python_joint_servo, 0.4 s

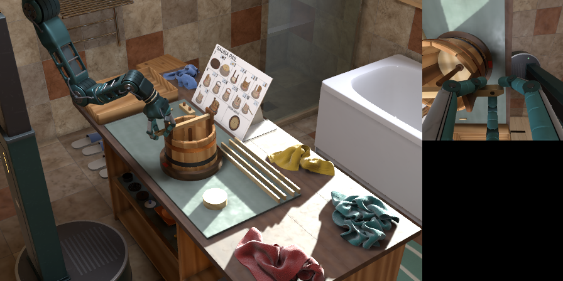R joints 65 20 102 21 -86 158, 318 -385 1045, 6 4 -100, -81 59 -2, 29, tips 0 -21 151, 18 11 151, -23 13 152. Torso joints 839. Base. Camera -473 -1922 2184, 46 69 -56, 83 -56 -1
arm.servo_j([1.126, 0.347, 1.783, 0.367, -1.495, 2.757])
arm.gripper.move(0.029)
arm.move_thumb(0.000, -0.021, 0.151)
arm.move_index(0.018, 0.011, 0.151)
arm.move_middle(-0.023, 0.013, 0.152)
torso.move(0.839)
base.move(0.000, 0.000, 0.000)

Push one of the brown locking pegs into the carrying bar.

arm.servo_j([1.149, 0.335, 1.802, 0.381, -1.508, 2.742])
arm.gripper.move(0.037)
arm.move_thumb(0.000, -0.027, 0.152)
arm.move_index(0.023, 0.013, 0.152)
arm.move_middle(-0.024, 0.013, 0.152)
